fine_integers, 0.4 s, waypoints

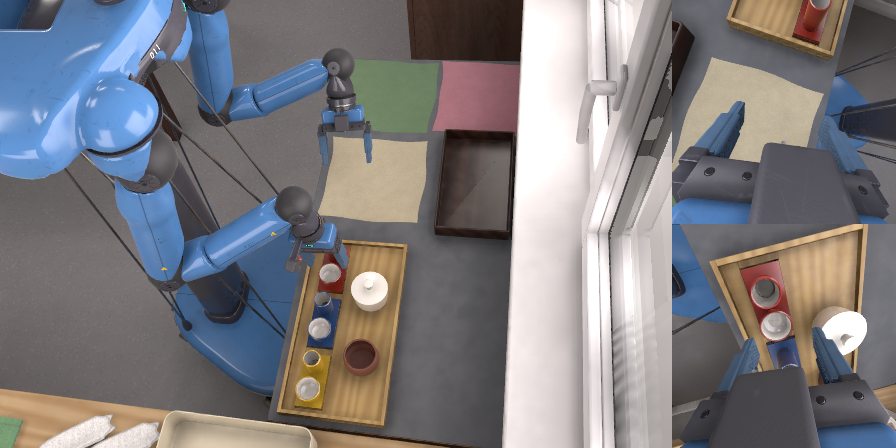R 314 -144 117, 14 0 -99, 99 -5 14, 68. L 319 131 125, 7 -57 -82, -99 -12 0, 94. Base. Camera 649 -856 1479, -20 50 -84, 98 16 -14
31386,-14417,11726,21989,21001,1520,6809,31850,13069,12500,19925,-17696,6331,9400,0,0,0

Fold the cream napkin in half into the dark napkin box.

31478,-14389,12182,21826,20991,1750,6809,31865,13063,12496,19928,-17697,6328,9400,-4,5,1
